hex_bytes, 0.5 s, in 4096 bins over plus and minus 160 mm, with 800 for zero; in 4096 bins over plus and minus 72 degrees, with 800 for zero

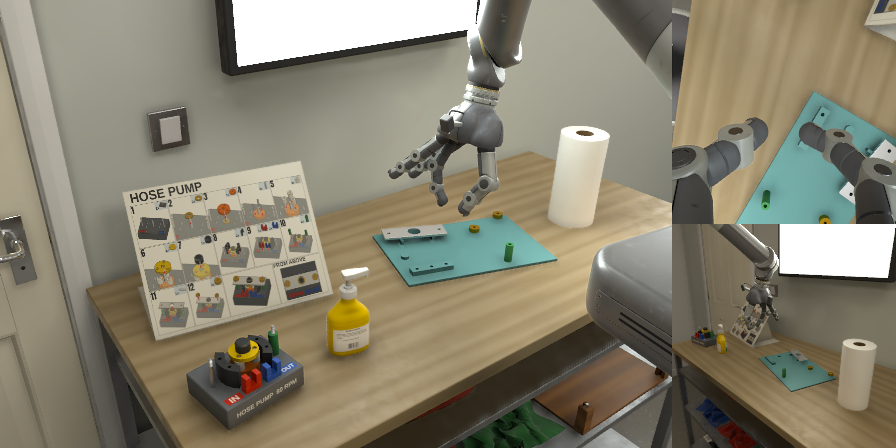R 211 501 1064, -21 96 -18, -69 -1 72, 27, tips 0 -27 176, 30 125 157, 0 24 178, -30 125 157. Base. Camera 1535, -1 46 89, 100 1 0

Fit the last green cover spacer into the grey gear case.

25375571780A7FE810D28800800800800800800800800800800800800800800800
